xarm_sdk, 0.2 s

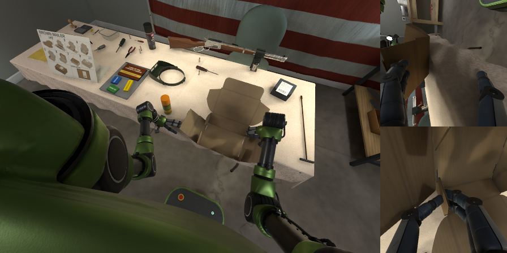R 577 -128 812, 17 41 -89, -10 91 40, 0, tips 0 -8 144, 12 6 146, -12 7 146. L 476 284 743, 14 -92 -37, 0 38 -93, 126, tips 0 75 146, 12 -74 146, -12 -74 147. Base. Head 24 60. Camera 95 28 1563, 45 20 -87, 41 -91 0
right.set_servo_cartesian([577.4, -128.2, 812.4, 155.8, 11.4, -178.6])
right.set_gripper_position(0)
right.move_thumb(0.0, -7.6, 144.1)
right.move_index(11.5, 5.6, 146.3)
right.move_middle(-11.5, 7.1, 146.1)
left.set_servo_cartesian([475.7, 283.8, 742.7, -112.0, 2.9, -172.7])
left.set_gripper_position(850)
left.move_thumb(0.0, 75.1, 145.9)
left.move_index(11.5, -73.7, 146.5)
left.move_middle(-11.5, -74.4, 146.9)
base.move(0.0, 0.0, 0.0)
head.move(24.1, 60.0)

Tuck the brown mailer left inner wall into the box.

right.set_servo_cartesian([559.3, -126.7, 807.0, 157.7, 20.6, -181.6])
right.set_gripper_position(2)
right.move_thumb(0.0, 16.0, 130.4)
right.move_index(11.5, -15.6, 134.7)
right.move_middle(-11.5, -12.8, 135.1)
left.set_servo_cartesian([475.7, 283.9, 742.5, -112.0, 2.9, -172.7])
left.move_index(11.5, -73.9, 146.8)
left.move_middle(-11.5, -74.3, 147.0)
base.move(0.0, 0.1, 0.0)
head.move(23.9, 60.0)
